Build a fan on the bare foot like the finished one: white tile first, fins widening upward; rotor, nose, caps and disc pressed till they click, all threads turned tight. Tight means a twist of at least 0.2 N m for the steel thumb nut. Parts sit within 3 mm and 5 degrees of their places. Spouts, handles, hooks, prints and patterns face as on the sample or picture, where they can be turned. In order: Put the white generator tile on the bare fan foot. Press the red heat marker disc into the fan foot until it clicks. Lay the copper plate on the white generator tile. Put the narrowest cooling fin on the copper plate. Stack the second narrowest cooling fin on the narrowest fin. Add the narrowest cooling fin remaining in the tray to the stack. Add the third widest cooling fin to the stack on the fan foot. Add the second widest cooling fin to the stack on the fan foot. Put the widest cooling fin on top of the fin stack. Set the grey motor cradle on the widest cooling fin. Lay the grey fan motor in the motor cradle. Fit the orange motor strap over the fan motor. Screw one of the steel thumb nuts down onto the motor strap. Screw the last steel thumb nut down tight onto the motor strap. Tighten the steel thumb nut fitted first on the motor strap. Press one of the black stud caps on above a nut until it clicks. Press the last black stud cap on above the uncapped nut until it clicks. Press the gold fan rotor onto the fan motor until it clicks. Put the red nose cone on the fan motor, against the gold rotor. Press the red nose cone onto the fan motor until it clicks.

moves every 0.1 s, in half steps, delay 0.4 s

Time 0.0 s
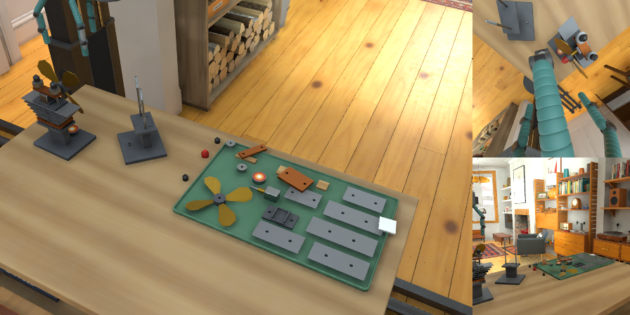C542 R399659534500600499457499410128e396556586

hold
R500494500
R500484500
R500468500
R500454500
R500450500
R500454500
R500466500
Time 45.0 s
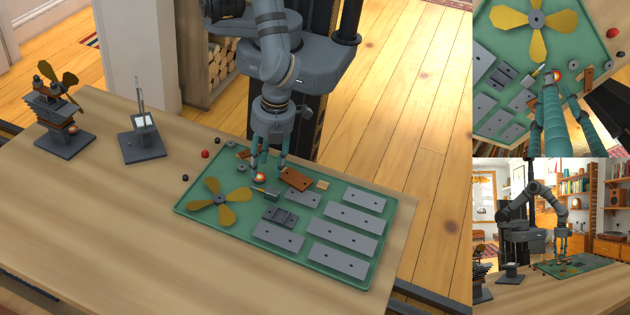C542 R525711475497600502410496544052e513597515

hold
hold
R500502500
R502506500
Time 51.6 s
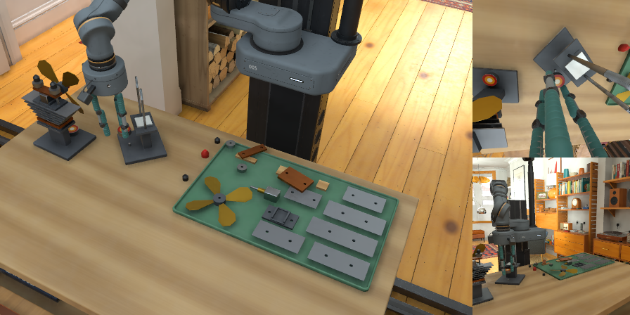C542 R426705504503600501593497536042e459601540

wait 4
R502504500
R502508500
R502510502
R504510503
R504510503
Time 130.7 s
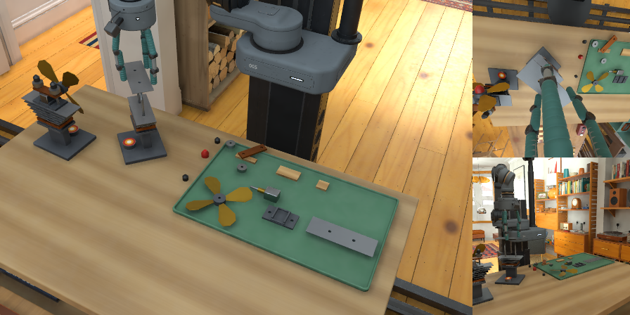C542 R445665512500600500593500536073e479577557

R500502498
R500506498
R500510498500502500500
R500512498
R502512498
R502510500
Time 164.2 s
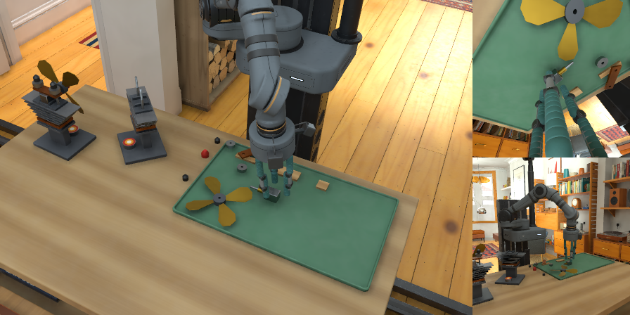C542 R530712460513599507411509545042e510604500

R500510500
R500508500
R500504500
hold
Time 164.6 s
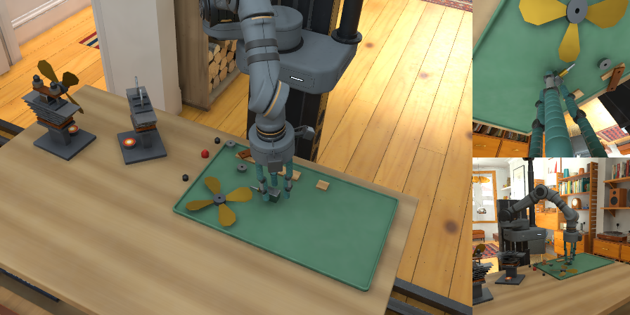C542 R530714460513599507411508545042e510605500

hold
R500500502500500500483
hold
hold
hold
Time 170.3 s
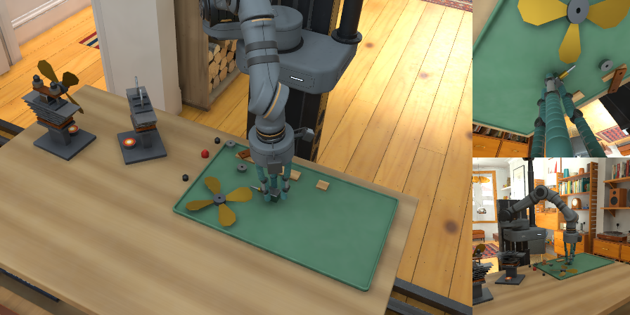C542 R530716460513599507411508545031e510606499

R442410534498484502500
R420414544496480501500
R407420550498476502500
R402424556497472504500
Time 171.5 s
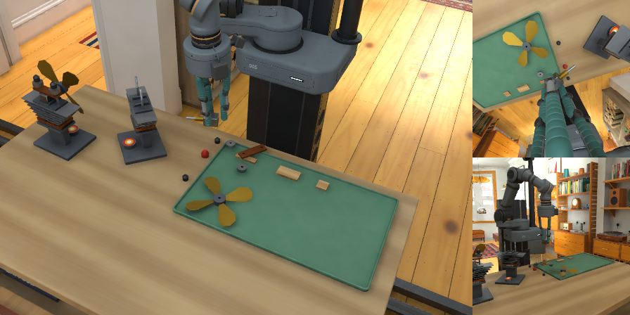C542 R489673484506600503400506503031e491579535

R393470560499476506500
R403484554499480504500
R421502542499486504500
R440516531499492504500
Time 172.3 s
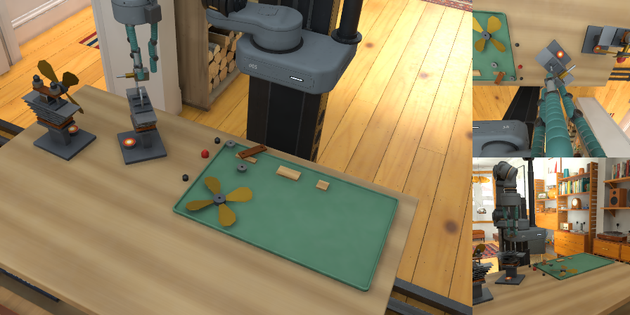C542 R446660509501600500406501466031e480575555

R500498500
hold
hold
hold
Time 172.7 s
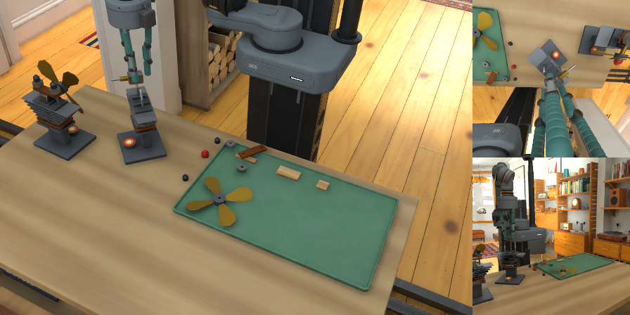C542 R443664511500600500406500465031e479576555

hold
R500514500
R498532498498504500500
R499546496498506500500
R499552496496508499500
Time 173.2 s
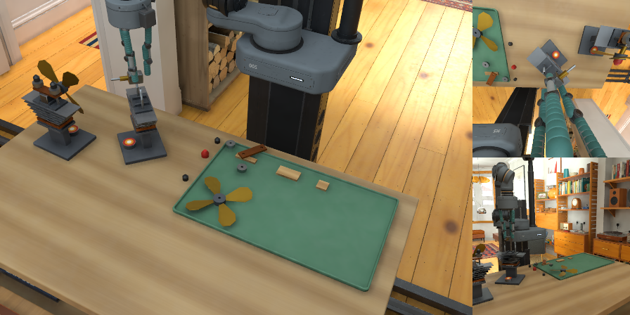C542 R443664511500600500406500465031e479576555

R499542496496506499500
R498526498e494510499
R500510500500502500500e496510499
hold
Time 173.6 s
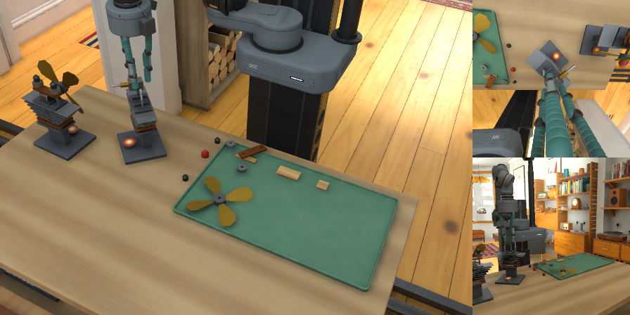C542 R443672510500600499405500467031e477577553

hold
hold
R500500500
R500504500
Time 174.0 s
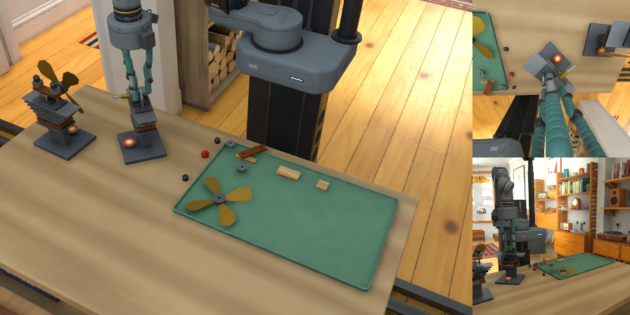C542 R442677510501600498405500470031e476579553

R500508500498500500500
R500510500
R500512500
R500500500
hold
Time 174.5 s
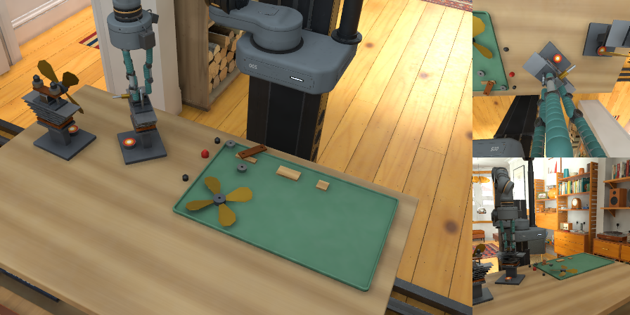C542 R442677510501600498405500470031e475579553

hold
hold
hold
hold
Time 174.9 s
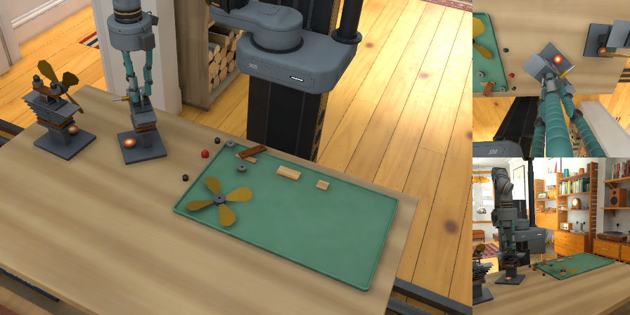C542 R442678510501600497405500470031e475579553

hold
R500500502
R499500504
R499500506
R499500506
R500502502502500498500
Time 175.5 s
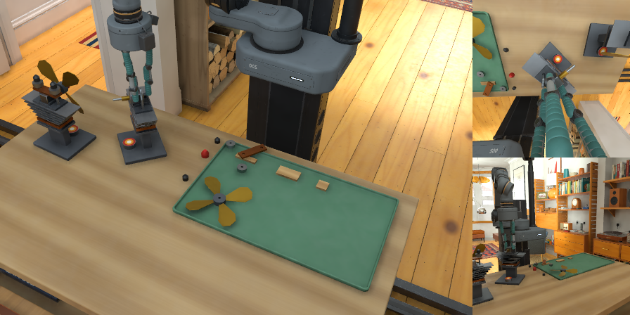C542 R442678510501600497405500470031e475579553

R500502500505500497500
R503502496505500495500
R505502497507500495500
hold
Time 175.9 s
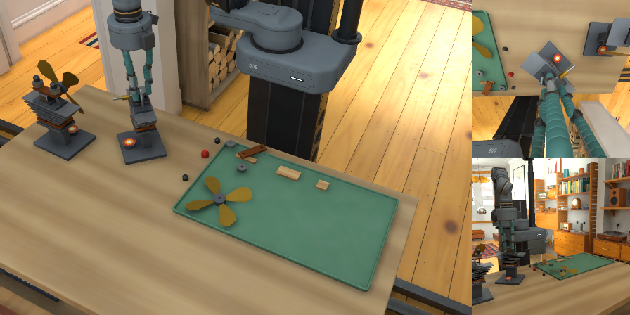C542 R442678511501600497405500470031e475579554

R502506498
hold
R500506500
R498506498
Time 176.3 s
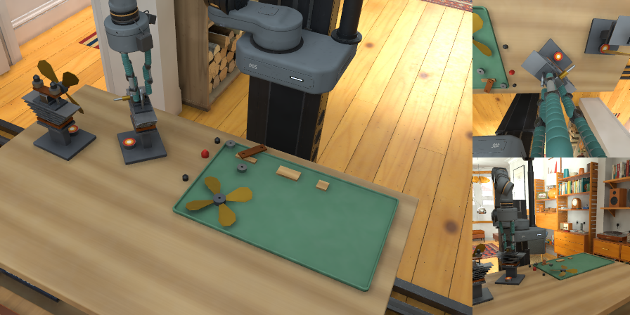C542 R442678510504600501405504470031e474580551

R496506497
R496508497
R498510498500498502500
R500510500499498504500
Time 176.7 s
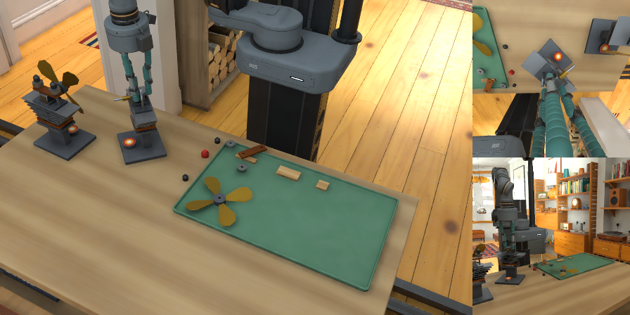C542 R442678510504600501405505470031e473580550

R498500498500502498500
hold
hold
R502502502
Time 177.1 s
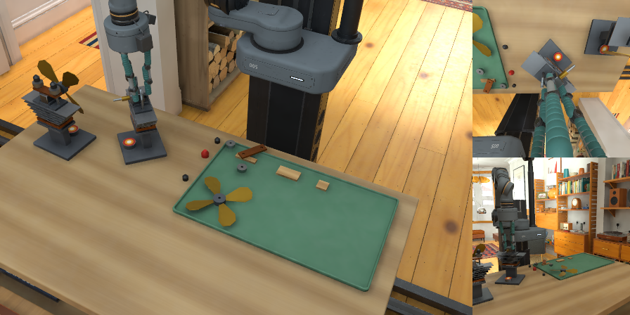C542 R442678510503600501405503470031e473580550

hold
hold
hold
R504502503501498504500
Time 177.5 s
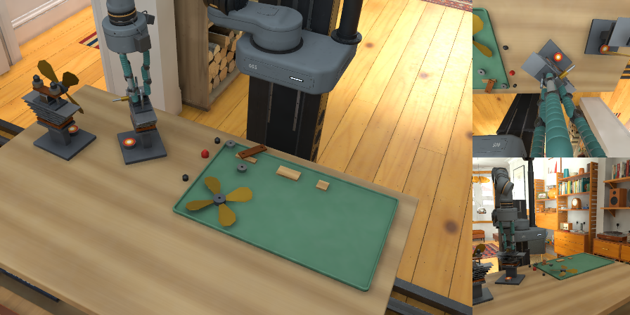C542 R442678510505600501404505471031e473580550

R506500503499498508500
R506500503499498506500
hold
hold
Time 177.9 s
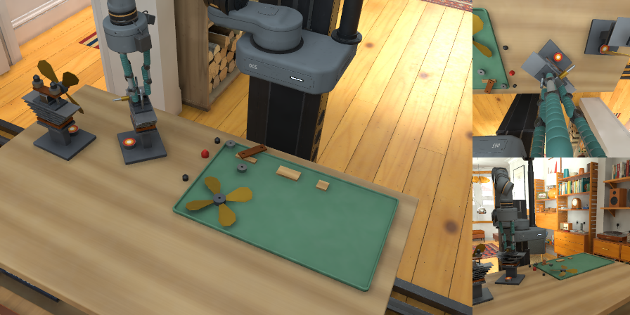C542 R442678510504600501405504471031e473580550

hold
hold
R500502500
R500506500
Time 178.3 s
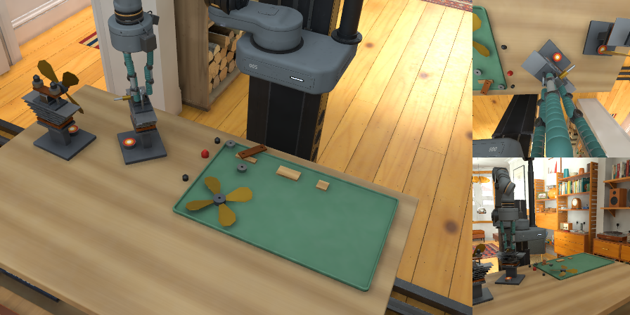C542 R443678510500600501405501469031e475579552

hold
hold
hold
R498506502
R496506501
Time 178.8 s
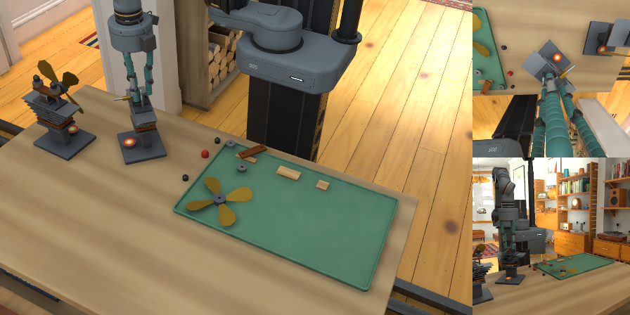C542 R442678510500600500405500469031e475579552

hold
hold
R497506504
R499506504
R501506504
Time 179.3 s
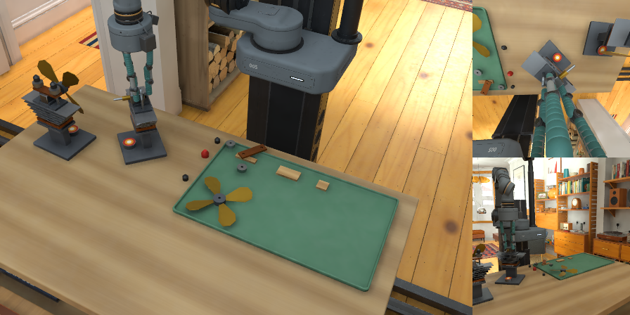C542 R442678510501600500405501469031e475579552

R503506505
R504506503
R504506501
R504506499
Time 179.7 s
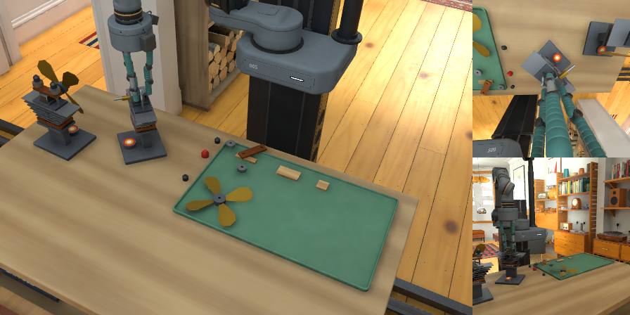C542 R442678510500600500405500469031e475579552

R503506496
hold
R501506496
R499506496
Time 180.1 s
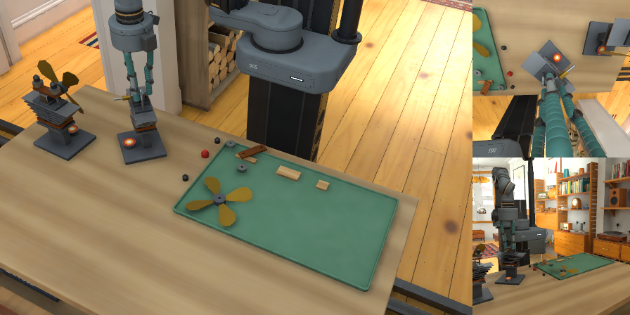C542 R442678510500600500405500469031e476579552

R496506497500500500500
R496506499
R496506501
R495506503
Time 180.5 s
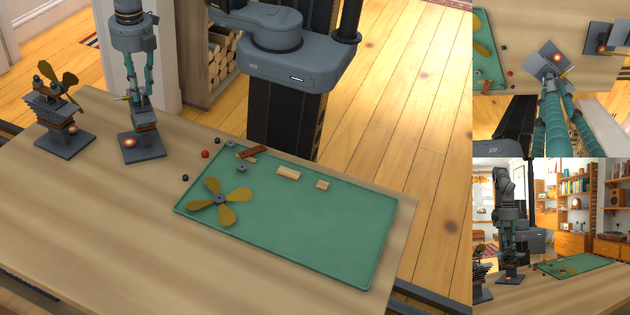C542 R442678510500600500405500469031e475579551

R497506506
R499506506
R503506507
hold
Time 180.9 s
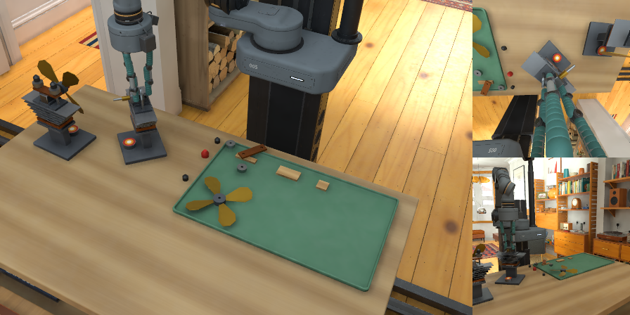C542 R442678510500600500405500469031e475579552

R506504503
R506504501
R506504499
R505506497
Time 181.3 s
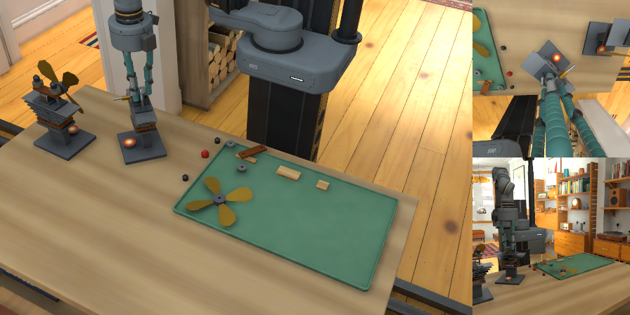C542 R442678511500600499405499469031e476579553

R503506494
hold
R501506496
R500500498500500500500
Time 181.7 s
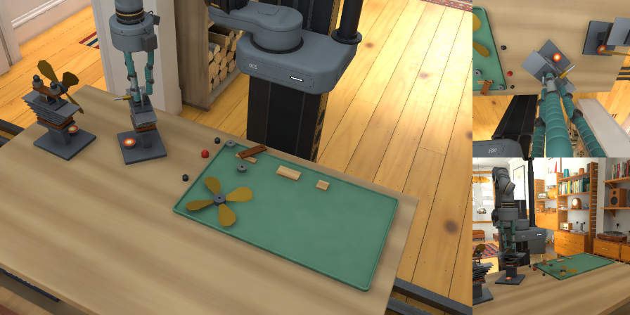C542 R443678511499600500405500470031e476579552

R500504498
hold
hold
hold
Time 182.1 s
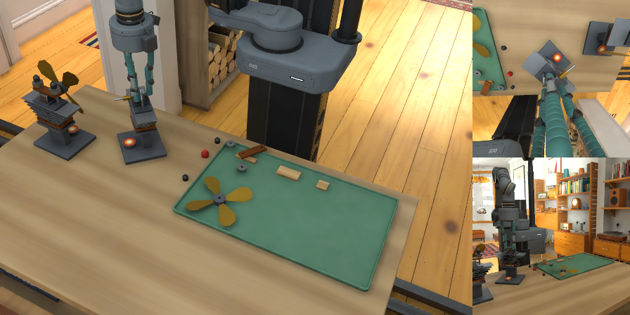C542 R443678510499600500405499470031e476579552

hold
R502488500502500498500
R502470502
R498448502
R498438502
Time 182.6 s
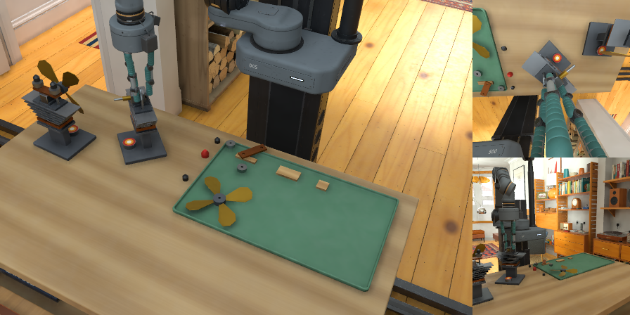C542 R443678510499600500405499470031e476579552

R498450502
R500470500
R500486500500500500500
hold
